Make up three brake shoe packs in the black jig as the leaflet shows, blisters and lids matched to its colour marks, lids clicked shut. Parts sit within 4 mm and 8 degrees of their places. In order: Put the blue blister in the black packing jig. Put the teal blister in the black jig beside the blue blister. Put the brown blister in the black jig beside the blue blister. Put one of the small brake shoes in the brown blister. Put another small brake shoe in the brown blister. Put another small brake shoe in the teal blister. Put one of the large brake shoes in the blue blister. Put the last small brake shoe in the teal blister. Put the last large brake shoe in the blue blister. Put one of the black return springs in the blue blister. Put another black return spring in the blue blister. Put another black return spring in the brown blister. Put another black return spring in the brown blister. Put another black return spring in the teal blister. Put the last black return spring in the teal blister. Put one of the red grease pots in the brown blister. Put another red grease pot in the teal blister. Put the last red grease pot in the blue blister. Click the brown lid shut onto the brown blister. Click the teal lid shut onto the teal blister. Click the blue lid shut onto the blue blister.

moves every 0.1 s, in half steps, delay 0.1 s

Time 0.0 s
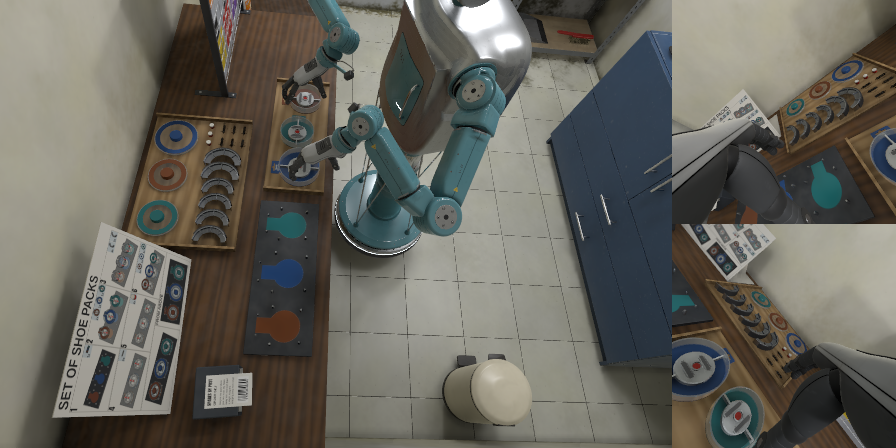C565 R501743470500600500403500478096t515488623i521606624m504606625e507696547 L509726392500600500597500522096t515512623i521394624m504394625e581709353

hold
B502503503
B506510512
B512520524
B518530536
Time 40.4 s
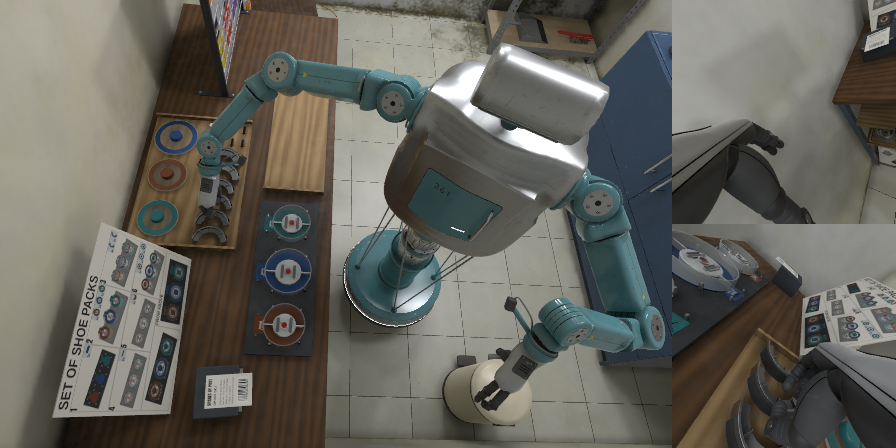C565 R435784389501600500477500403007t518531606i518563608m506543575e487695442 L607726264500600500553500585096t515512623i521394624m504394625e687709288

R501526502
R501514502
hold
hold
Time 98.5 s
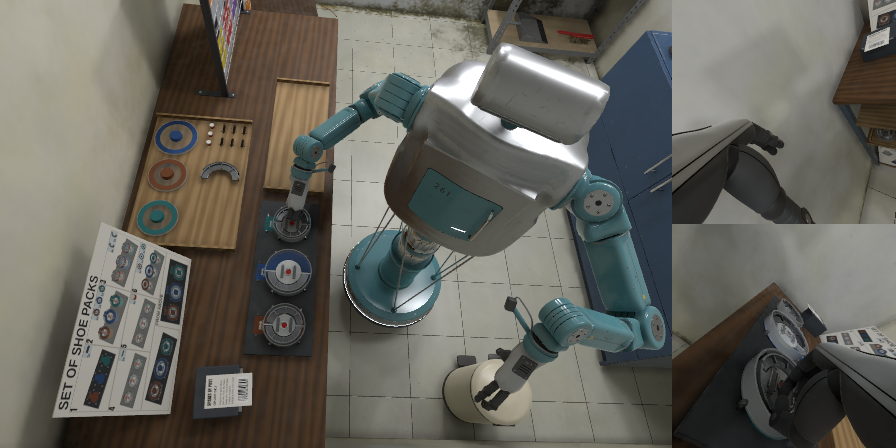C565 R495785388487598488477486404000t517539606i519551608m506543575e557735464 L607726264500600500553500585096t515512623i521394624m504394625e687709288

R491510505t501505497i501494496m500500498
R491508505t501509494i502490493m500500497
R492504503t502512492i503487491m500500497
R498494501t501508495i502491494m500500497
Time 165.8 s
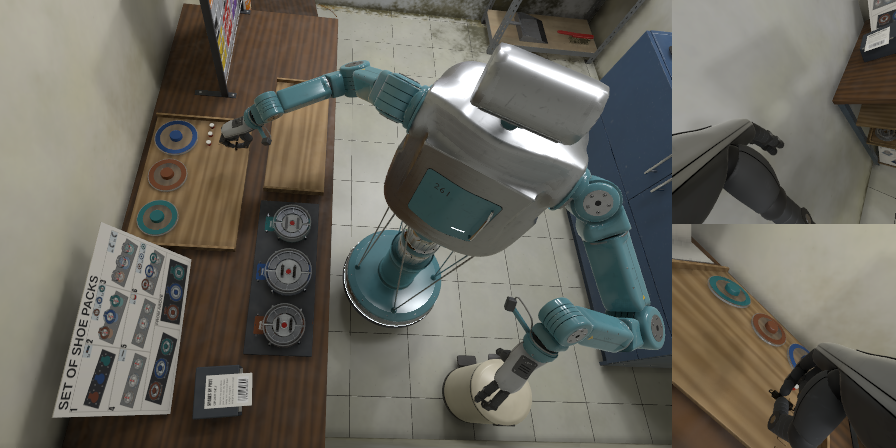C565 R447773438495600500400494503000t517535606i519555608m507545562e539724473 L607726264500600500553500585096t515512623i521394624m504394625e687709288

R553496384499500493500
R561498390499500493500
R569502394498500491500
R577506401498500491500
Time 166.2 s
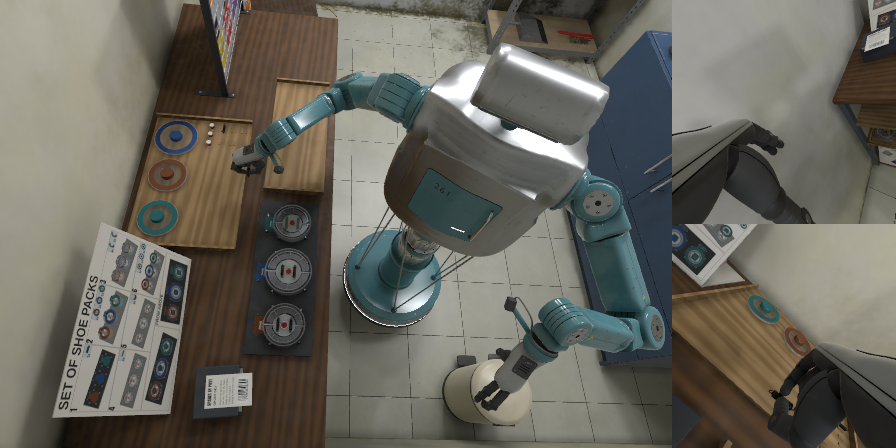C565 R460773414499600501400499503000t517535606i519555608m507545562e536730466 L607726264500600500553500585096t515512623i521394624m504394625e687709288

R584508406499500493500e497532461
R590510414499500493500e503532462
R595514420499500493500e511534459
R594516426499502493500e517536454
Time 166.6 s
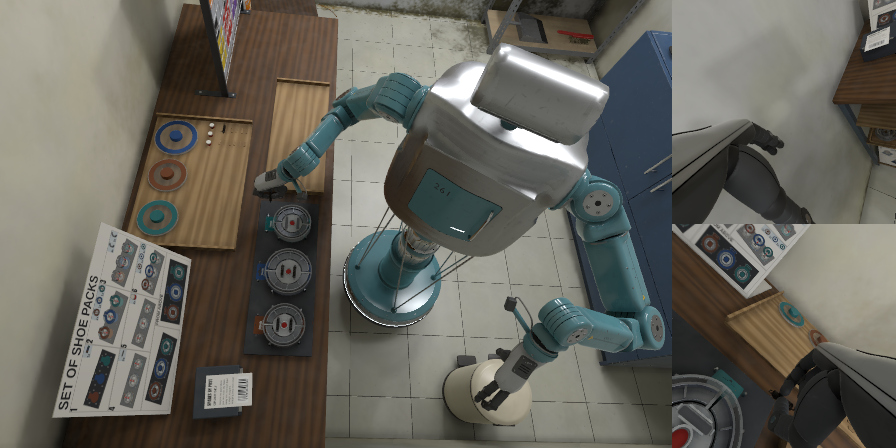C565 R479775394504600500400504504000t517535606i519555608m507545562e536738458 L607726264500600500553500585096t515512623i521394624m504394625e687709288

R589516432499502493500e521534453
R569512448498500494500
R542506466
R520504484500500497500
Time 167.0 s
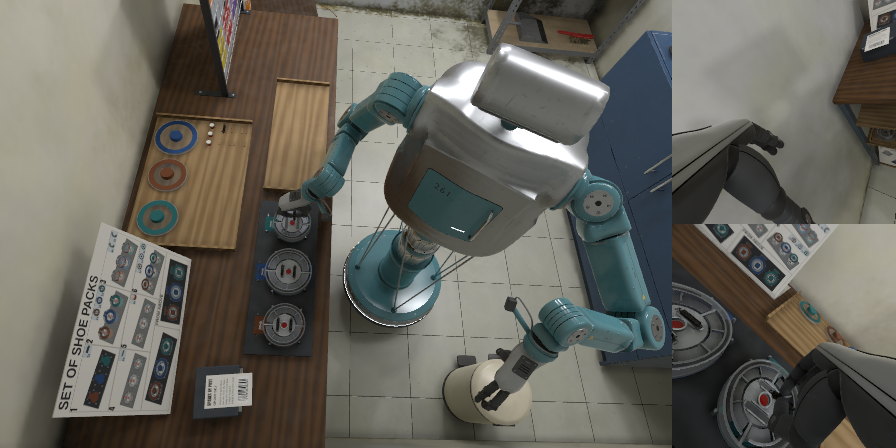C565 R496777382508600499400508505000t517535606i519555608m507545562e541744449 L607726264500600500553500585096t515512623i521394624m504394625e687709288

R506502495500500497500
hold
hold
hold
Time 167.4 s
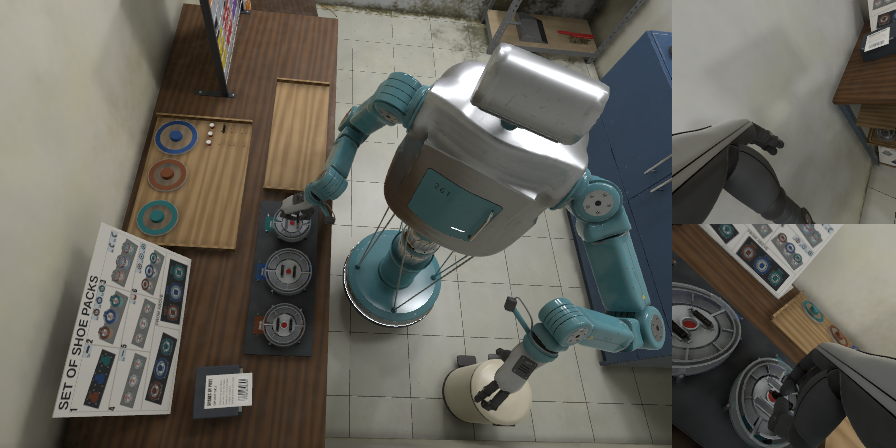C565 R497778380509600499401509505000t517535606i519555608m507545562e541746447 L607726264500600500553500585096t515512623i521394624m504394625e687709288

hold
R501514502500498500500
R502528503
R502532503500498500500
R501530502
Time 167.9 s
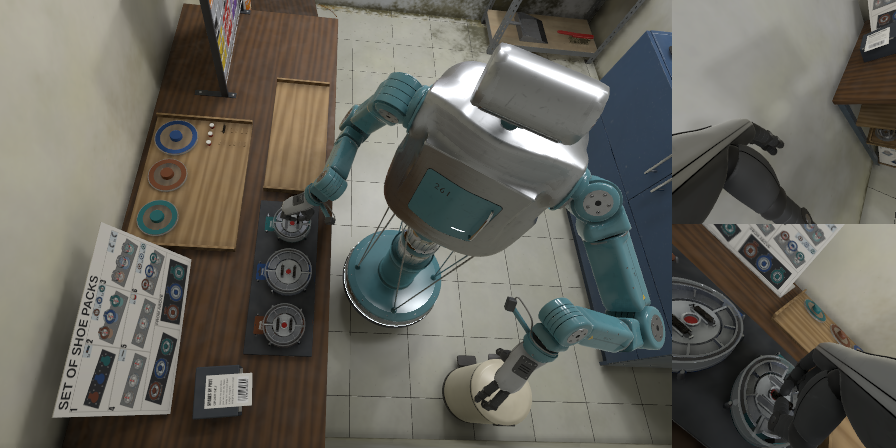C565 R498780381509600500400509504000t517535606i519555608m507545562e542745448 L607726264500600500553500585096t515512623i521394624m504394625e687709288

R500524500
R500518500
R500510500
hold
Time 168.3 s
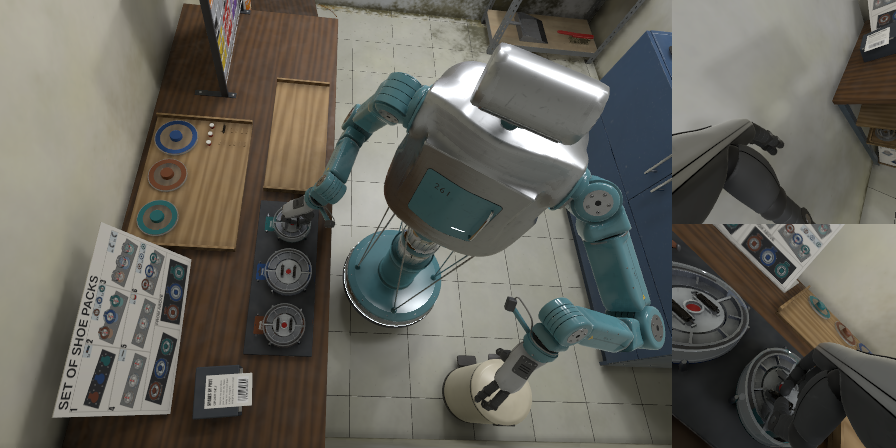C565 R498786381509600500400509503000t517535606i519555608m507545562e544745449 L607726264500600500553500585096t515512623i521394624m504394625e687709288

hold
Rt501504498i501496498
Rt500501499i500499499
Rt500499500i500501500
Rt500498500i500502500
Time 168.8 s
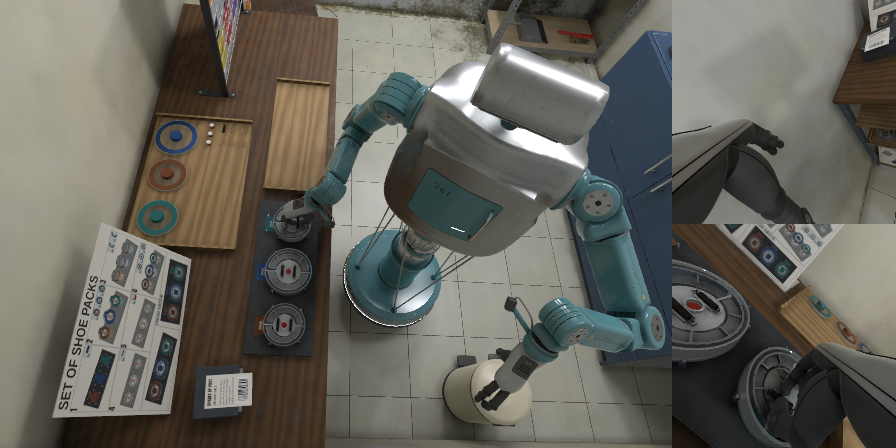C565 R498786381509600500400509503000t517535606i519555608m507545562e544745449 L607726264500600500553500585096t515512623i521394624m504394625e687709288

Rt500497501i500503500
Rt500497500
Ri499503500
Rt500500499
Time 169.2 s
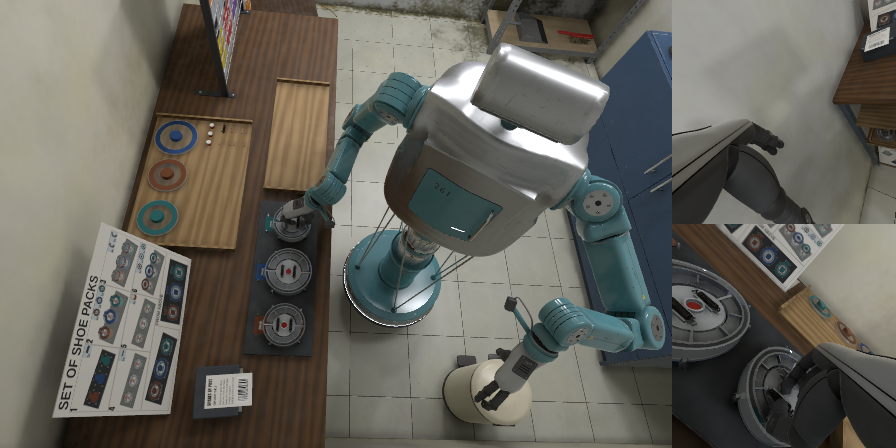C565 R498786381509600500400509503003t517533606i519557607m507545562e544745449 L607726264500600500553500585096t515512623i521394624m504394625e687709288

R500498500t500501500
R500484500
R495466504i500502500m500499503e484496502
R471452518501500502500t500499500m500499507
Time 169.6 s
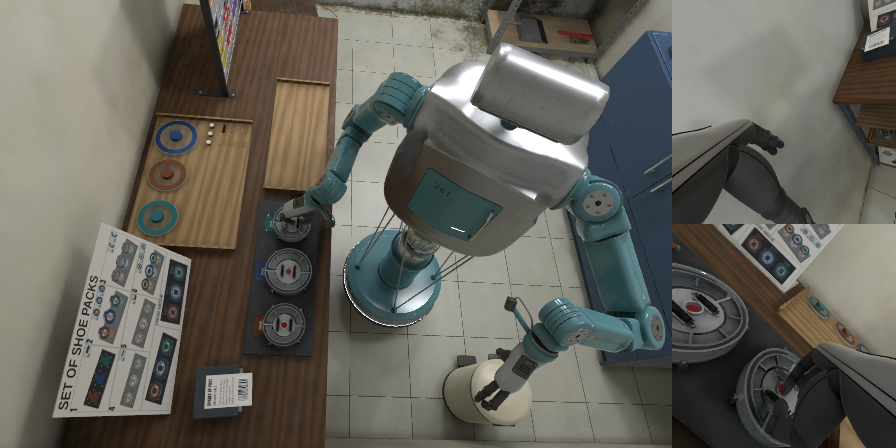C565 R498784381509600500400509503004t517533606i518559607m507545562e544745449 L607726264500600500553500585096t515512623i521394624m504394625e687709288

R443450538501500504500m500498507
R418462555m500499507
R406478565499500506500m500500505
R401486568501500507500m500501504e475464543
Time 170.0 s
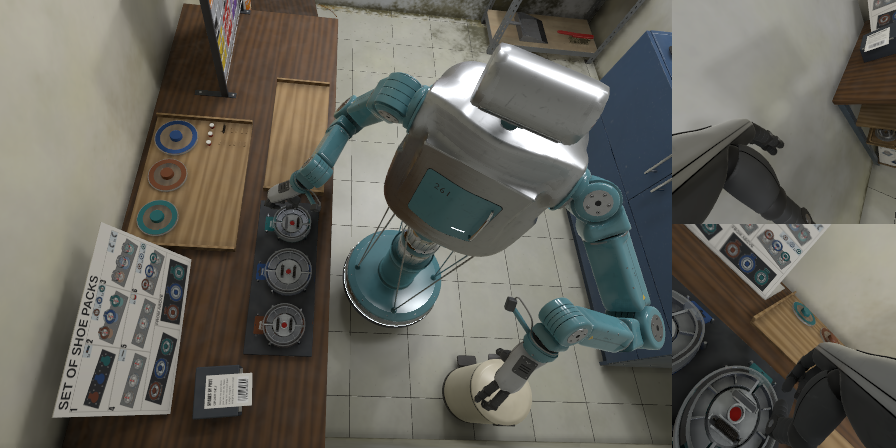C565 R484775390507600500400507503005t517532606i518561608m507542571e538741453 L607726264500600500553500585096t515512623i521394624m504394625e687709288

R403490574501500507500e477462541
R408492580501500507500
R413494587501500507500
R420496592501500507500
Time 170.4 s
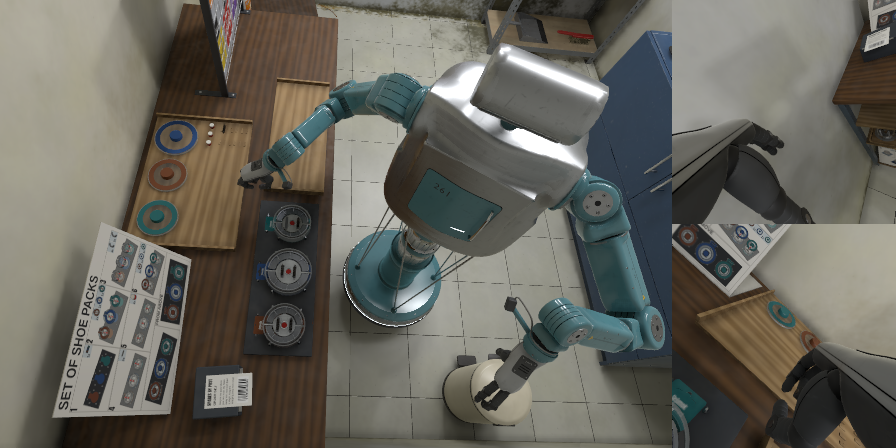C565 R463773406502600500400502503005t517532606i518561608m507543574e533734461 L607726264500600500553500585096t515512623i521394624m504394625e687709288

R423498596501498507500
R430500601501500507500
R438504605501500507500e504470528
R446510609501500507500e504470528
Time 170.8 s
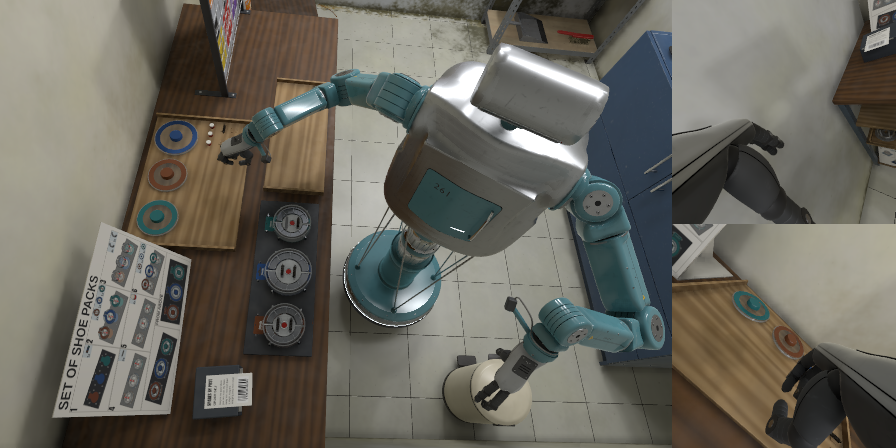C565 R447773427498600500400498502005t517532606i518561608m507543574e533728467 L607726264500600500553500585096t515512623i521394624m504394625e687709288

R453514611501500507500e505474522
R460520613501500507500e504478518
R464526613501500507500e500478516
R470528610501500507500e493478513
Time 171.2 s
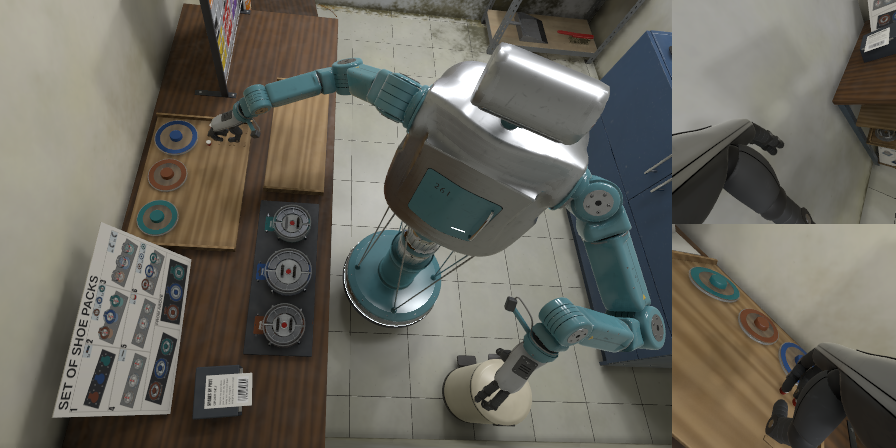C565 R435777454493600500400493502005t517532606i518561608m507543574e532720473 L607726264500600500553500585096t515512623i521394624m504394625e687709288

R474526602501500507500
R480520577
R489514550501500504500
R495506522
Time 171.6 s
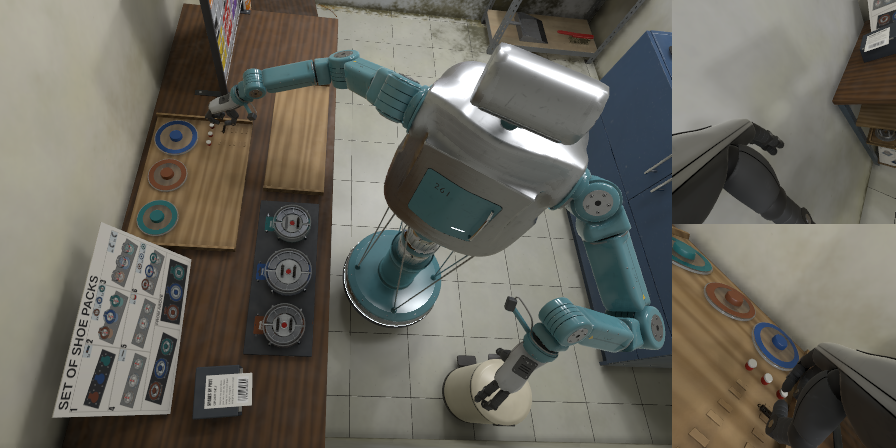C565 R431781471489599500401489501005t517532606i518561608m507543574e529717474 L607726264500600500553500585096t515512623i521394624m504394625e687709288

R499502508
hold
hold
R500514497
R502528496
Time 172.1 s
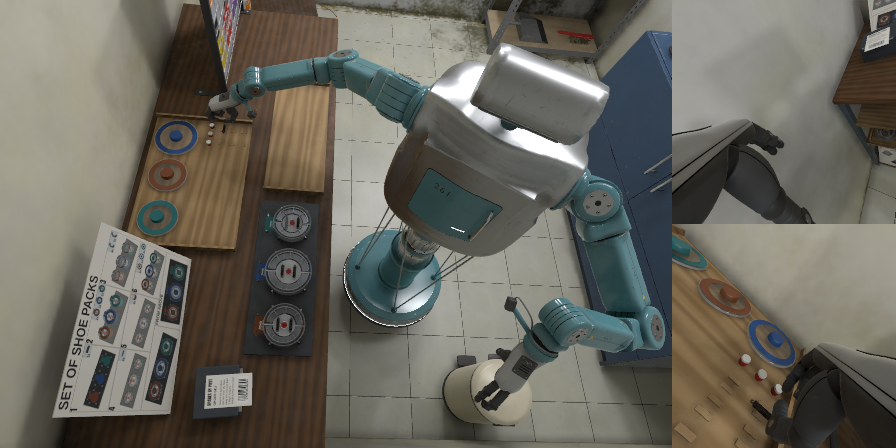C565 R430782472488599500401488501005t517532606i518561608m507543574e529717474 L607726264500600500553500585096t515512623i521394624m504394625e687709288

R503540498502502499500
R503542498
R502534499
R500522500
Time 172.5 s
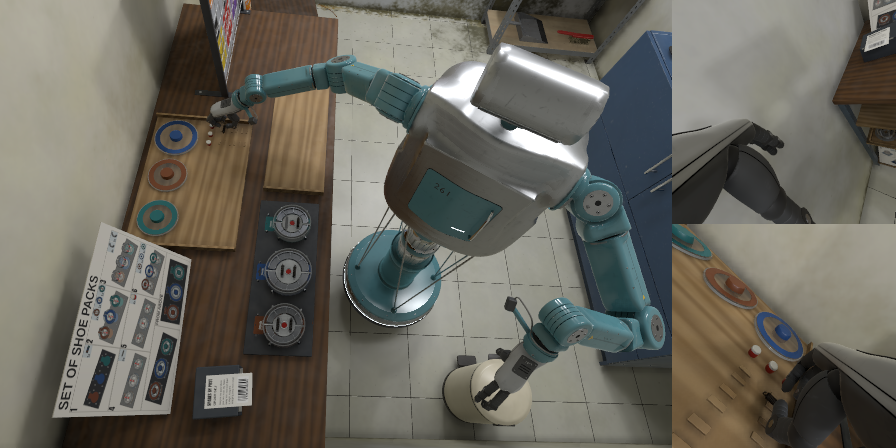C565 R431789471489599501401489502005t517532606i518561608m507543574e528720472 L607726264500600500553500585096t515512623i521394624m504394625e687709288

R500510500
hold
Rt501502501i500498500
Rt500504501i500495500
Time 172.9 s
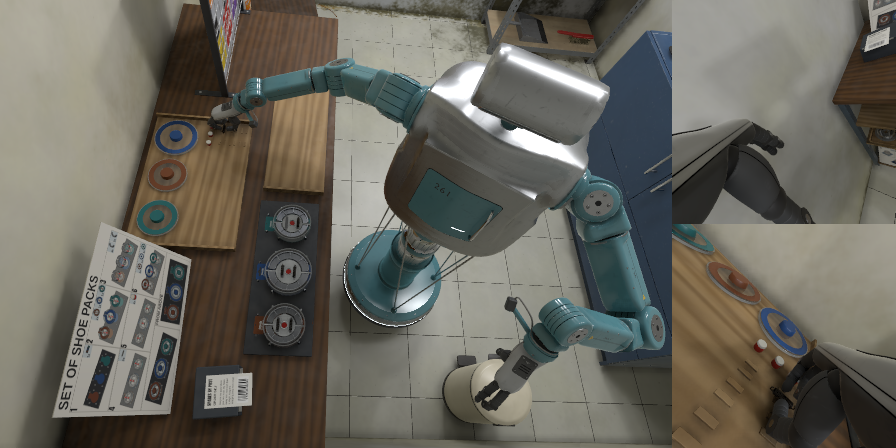C565 R431792471489599501401489502004t517533605i518561608m507543574e527721471 L607726264500600500553500585096t515512623i521394624m504394625e687709288

hold
Rt501503501i501495500
Ri501495500
Rt501502501i500501500
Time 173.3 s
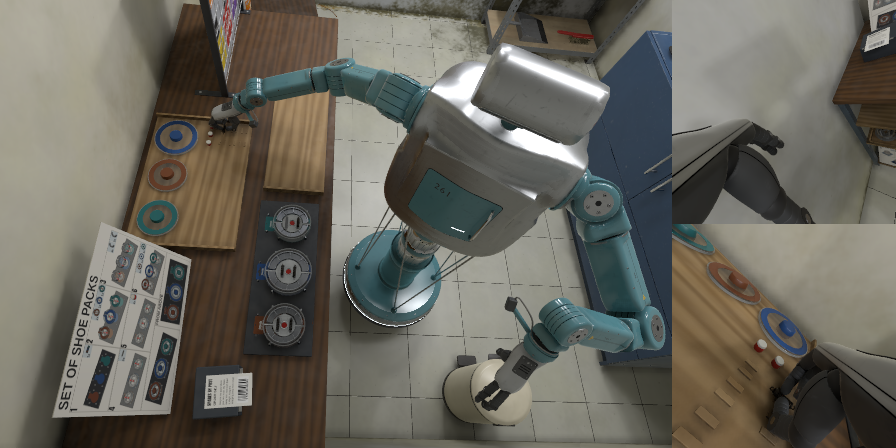C565 R431791471489599501401489502000t517536606i519557609m507543574e527721471 L608726264500600500553500585096t515512623i521394624m504394625e687709288

Rt500502500
Rt500500501i500501499
Rt500499500i500496499
Rt501501499i501494498m500500498
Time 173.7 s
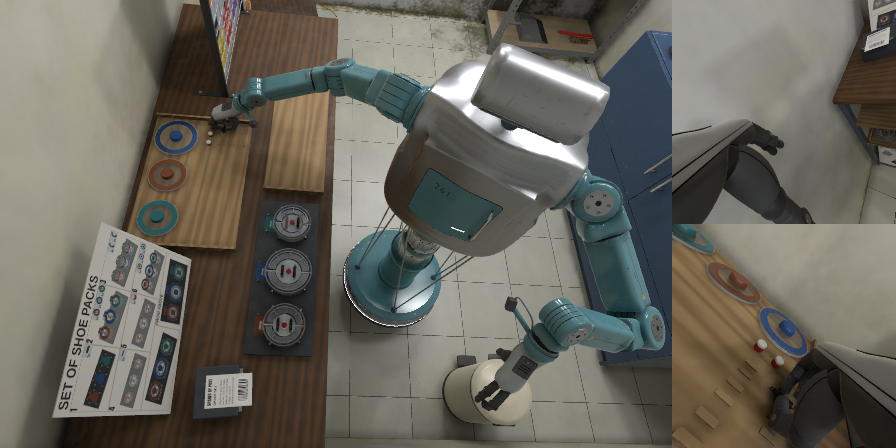C565 R431792471489599501401489502000t517537606i519558608m507543574e527721471 L608726264500600500553500585096t515512623i521394624m504394625e687709288

Rt501503498i501493497m500500497
R500504500t501504498m500500497
Rm500500497
Ri501494497m500500497
Rm500500497
hold
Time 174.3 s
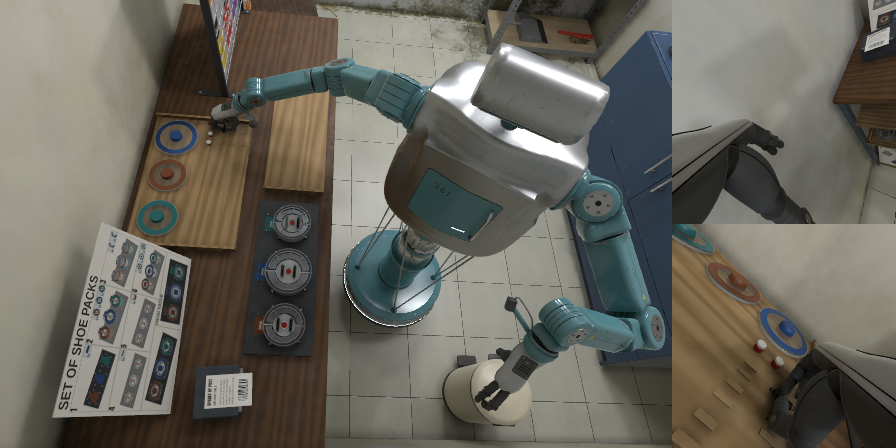C565 R431792471489599501401489502000t518536606i519556608m507544569e527721471 L607726264500600500553500585096t515512623i521394624m504394625e687709288

R502494499m500500497
R502482499
R502454499
R505432493m500500497
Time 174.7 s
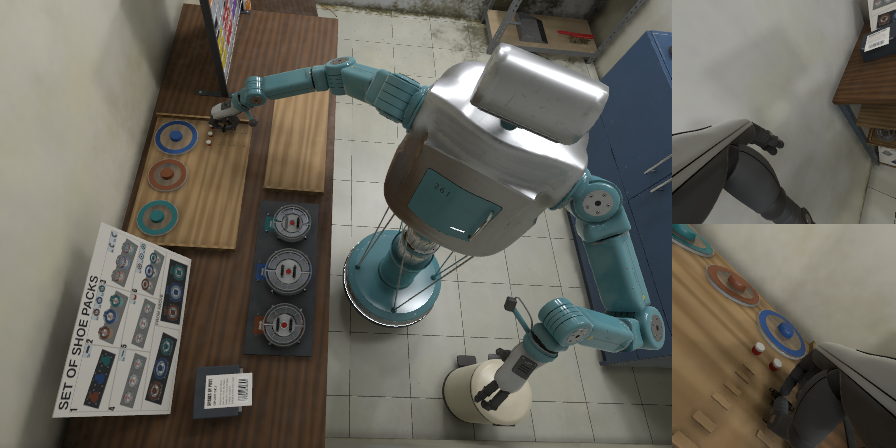C565 R431787471489599501401489502000t518536606i519555608m507544566e529719472 L607726264500600500553500585096t515512623i521394624m504394625e687709288

R523432461
R543446428499500498500
R556464410t500506497m500501499
R561478400
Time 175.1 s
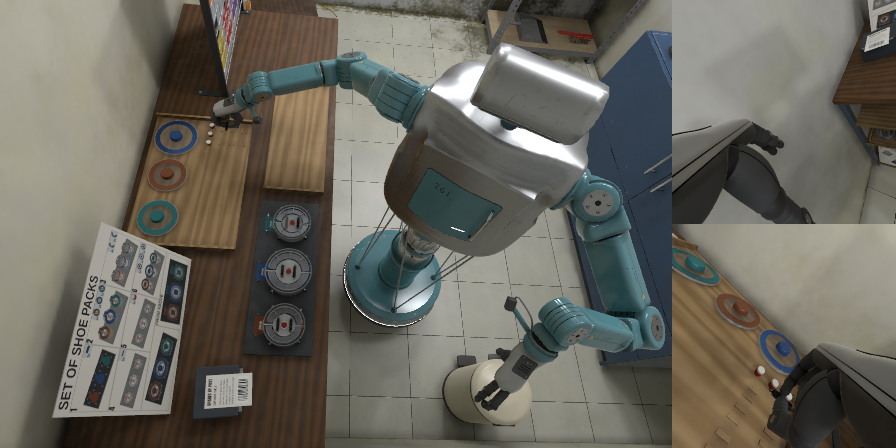C565 R437776461489599501401489502000t518536606i519555608m507544563e535719476 L607726264500600500553500585096t515512623i521394624m504394625e687709288

R565488395500500497500
R565492392499500496500e530530484
R565496392e522530480
R564498393
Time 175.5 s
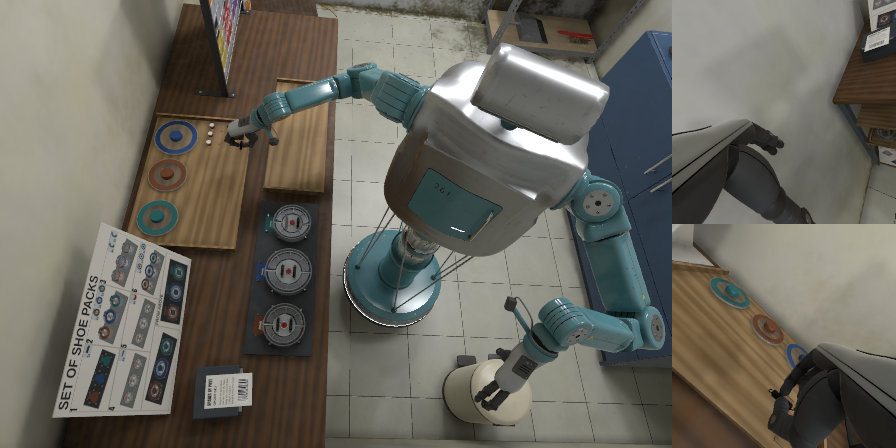C565 R453773436490600501400490503000t517536606i519555608m507545563e546727472 L607726264500600500553500585096t515512623i521394624m504394625e687709288

R565500395499500496500
R565502395
R565504395
R565508395500500497500e501540453
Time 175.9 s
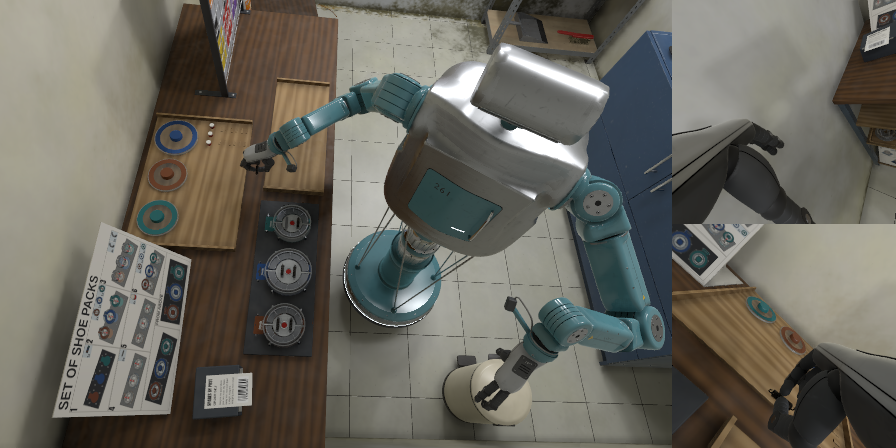C565 R468773414492600500400492503000t517536606i519555608m507545563e549736463 L607726264500600500553500585096t515512623i521394624m504394625e687709288

R563512396499500496500e497540448
R562514398e500542439
R561516400e503540433
R556514407500500497500e505536435
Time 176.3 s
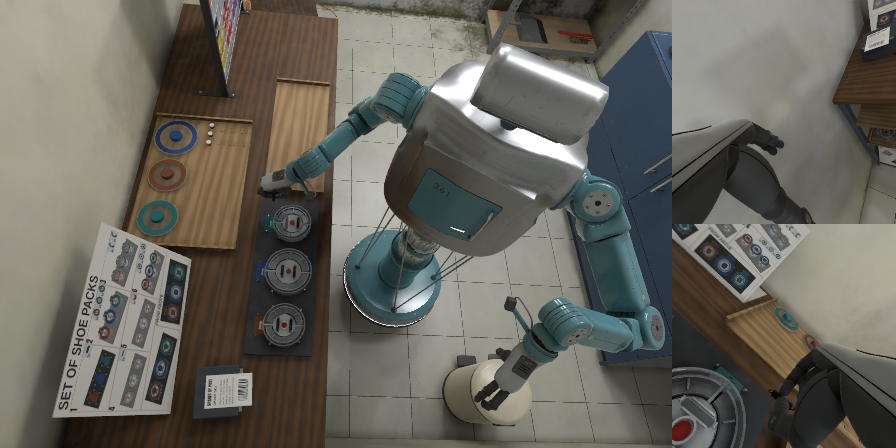C565 R480775394493600500400493503000t517536606i519555608m507545563e549743454 L607726264500600500553500585096t515512623i521394624m504394625e687709288

R542512431
R526508456
R514504479
hold
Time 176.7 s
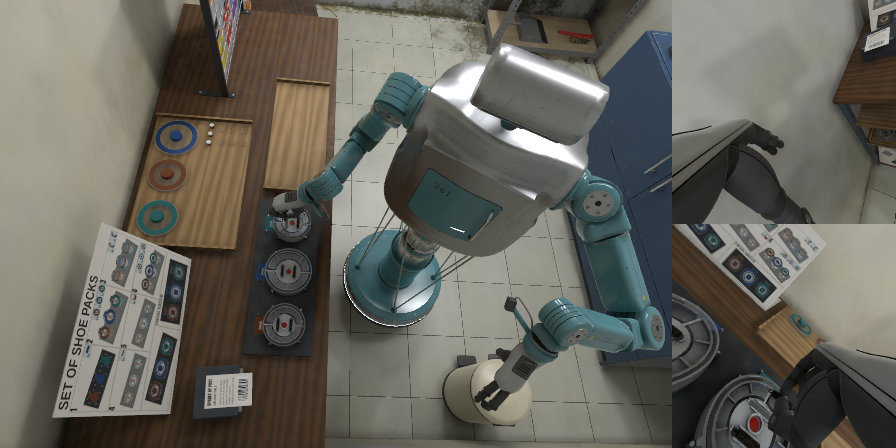C565 R488777381494600501400494504000t517536606i519555608m507545563e550749443 L607726264500600500553500585096t515512623i521394624m504394625e687709288

R500500500499500498500
hold
hold
R500514500
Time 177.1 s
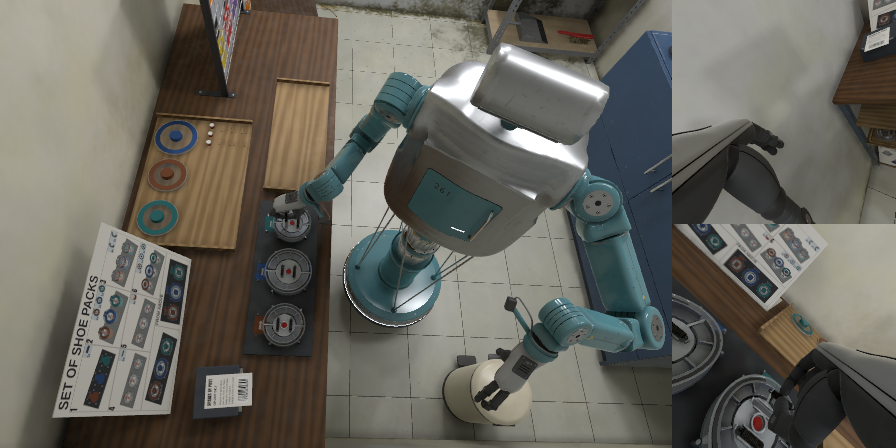C565 R489778381495600500400495504000t517536606i519555608m507545563e551749442 L607726264500600500553500585096t515512623i521394624m504394625e687709288

R500528500
R501532502500498500500
R501530502
R500524500
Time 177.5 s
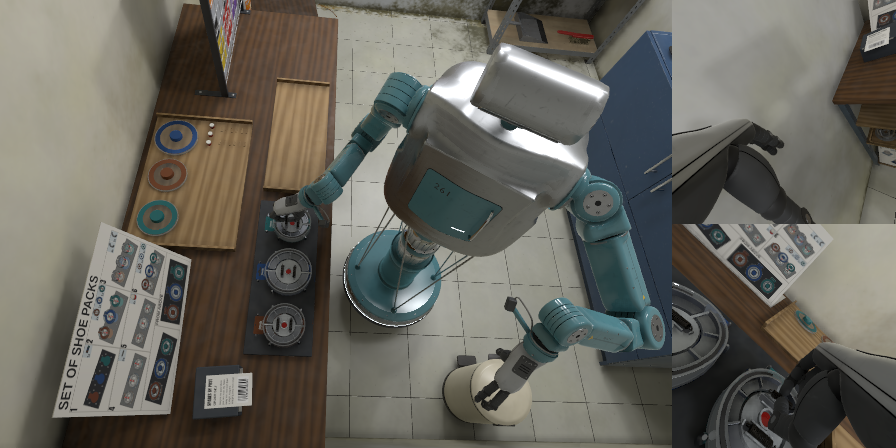C565 R489784381495600500400495503000t517536606i519555608m507545563e552749443 L607726264500600500553500585096t515512623i521394624m504394625e687709288

R500518500
R500510500
hold
hold
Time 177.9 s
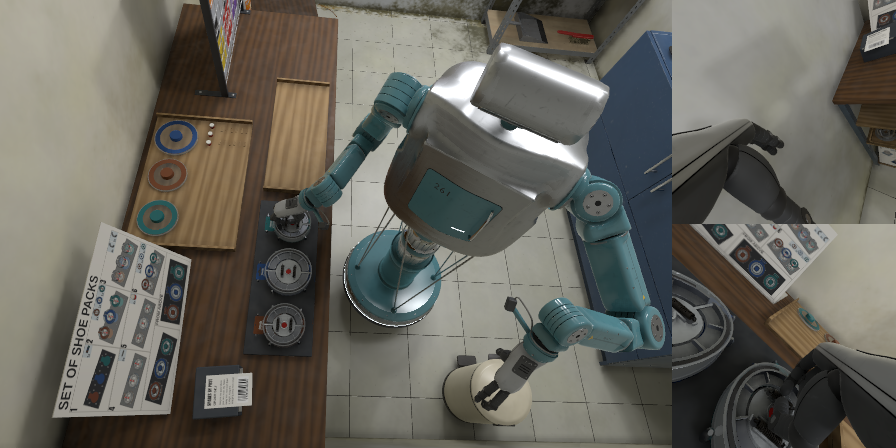C565 R489786381495600500400495503000t517536606i519555608m507545563e553749443 L607726264500600500553500585096t515512623i521394624m504394625e687709288

hold
Rt501503498i501498499
Rt499500500i500499500
Rt500499500i500501500
Rt500498500i500502500
Rt500497500i499503500
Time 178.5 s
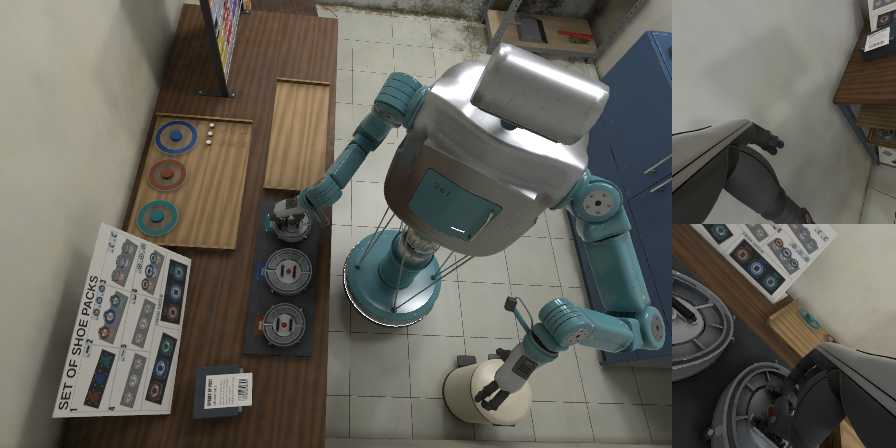C565 R489786381495600500400495503000t517535606i519555608m507545563e553749443 L607726264500600500553500585096t515512623i521394624m504394625e687709288

Rt500497500i499505500m500499503
Rt500499500i499505500
Ri499504500
R500490500i499503500
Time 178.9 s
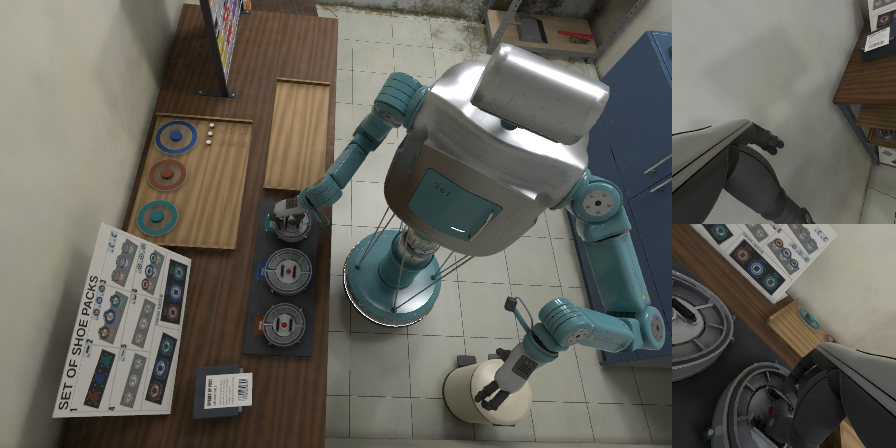C565 R489786381495600500400495503004t517533606i518560608m507544565e553749443 L607726264500600500553500585096t515512623i521394624m504394625e687709288

R500472500
R499440498m500500503e479500496
R499408498i500499500m500500505e464502487
R498404501m500500506
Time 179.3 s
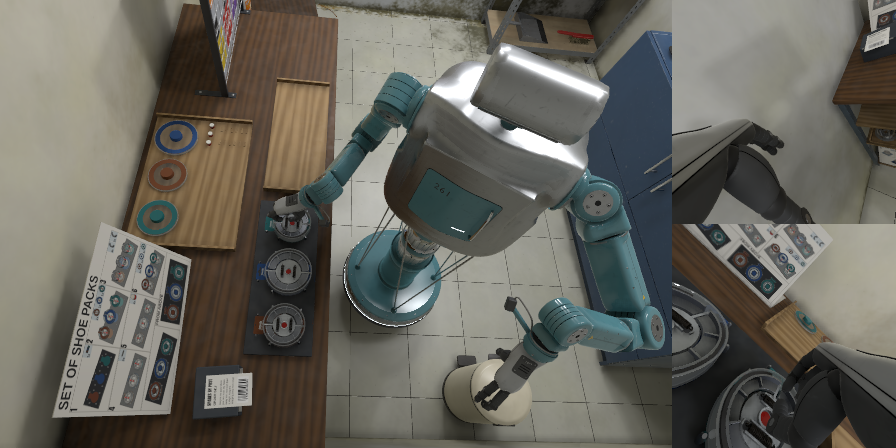C565 R489779381495600500400495503005t517533606i518562608m507544566e551749443 L607726264500600500553500585096t515512623i521394624m504394625e687709288

R500428500m500500505
R500458500m500500502
R500482500m499500502
hold
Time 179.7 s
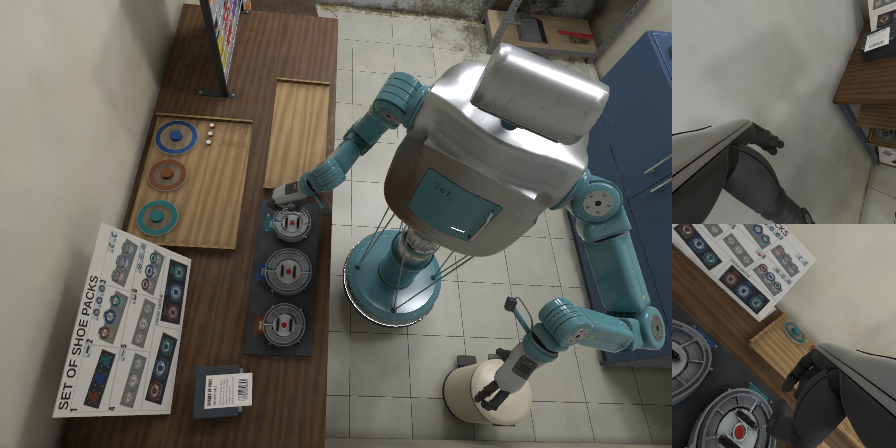C565 R489764381495600500400495503004t517533606i518561608m507543572e545750439 L607726264500600500553500585096t515512623i521394624m504394625e687709288

hold
Rm500500501
B498497504
B491488518
B483476536
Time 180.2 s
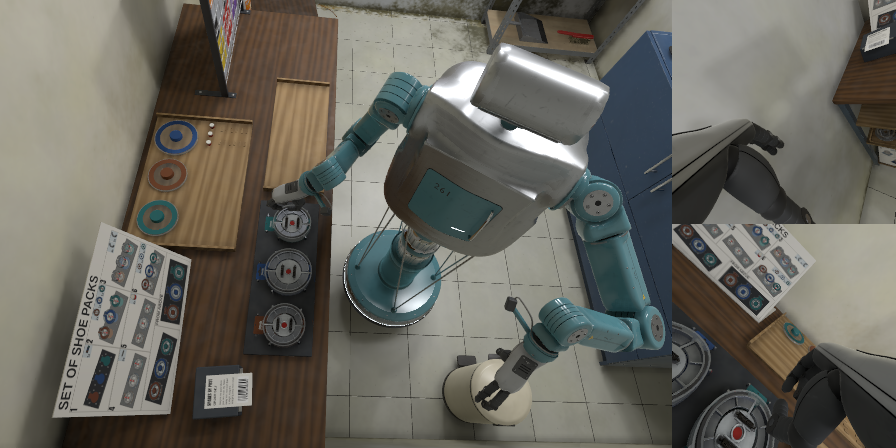C565 R489763381495600500400495502004t517533606i518561608m506543574e544750439 L608726264500600500552500585096t515512623i521394624m504394625e687709289

B476465550
B472460557
B472460558
B476464552
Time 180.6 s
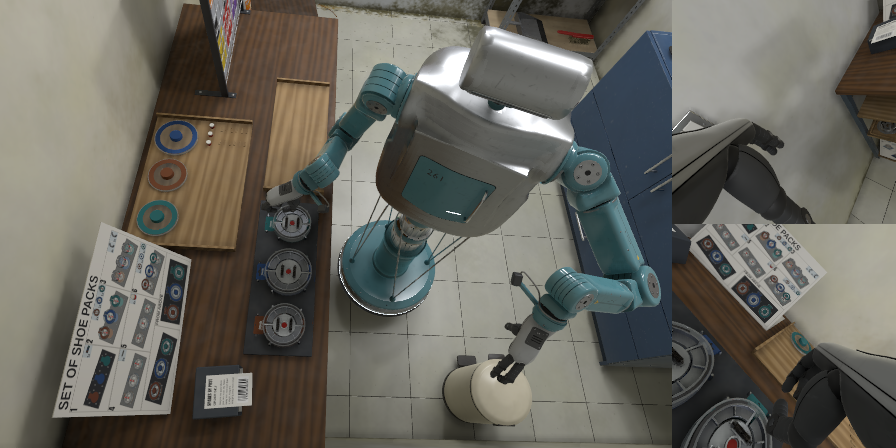C565 R483763379495600499401495486004t517533606i518561608m506543574e527750446 L620726283500600500538500593096t515512623i521394624m504394625e695709324

B482473539
B490486521
hold
hold
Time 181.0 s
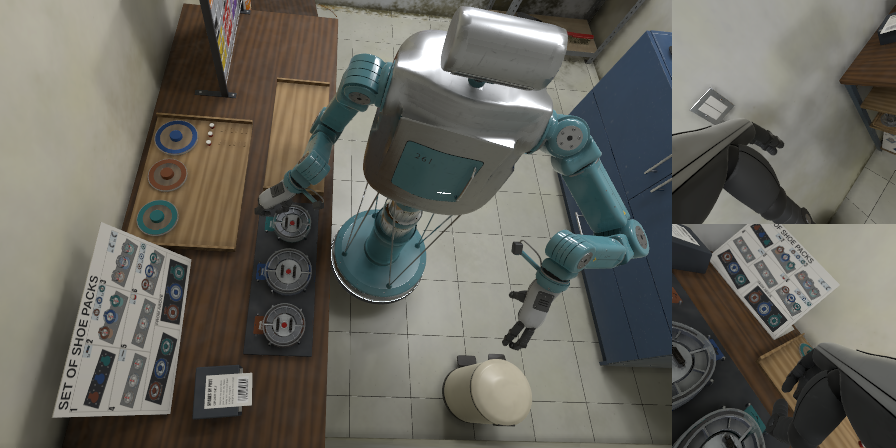C565 R480763377495600499403495476004t517533606i518561608m506543574e519750447 L625726296500600500528500596096t515512623i521394624m504394625e696709339

hold
hold
hold
hold
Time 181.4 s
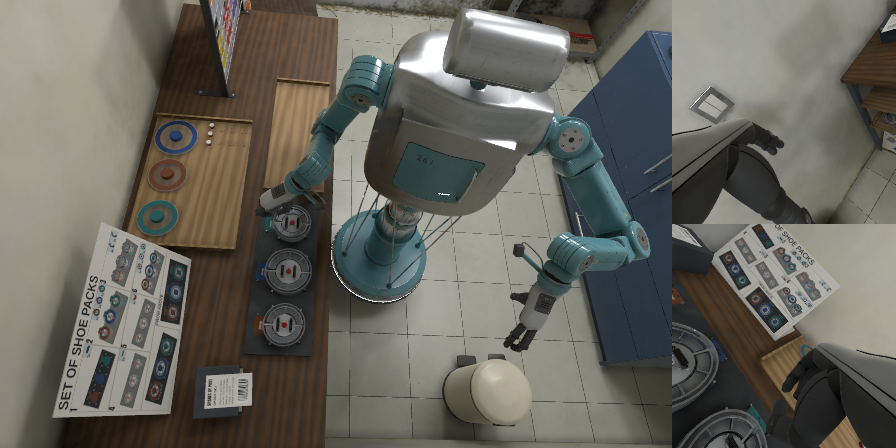C565 R481763377495600499403495477004t517533606i518561608m506543574e520750447 L626726295500600500529500596096t515512623i521394624m504394625e696709339

hold
Rt501499501i500501502m500500501
Rt501493509i498510511m500501509
Rt501477517i499525517m499513533
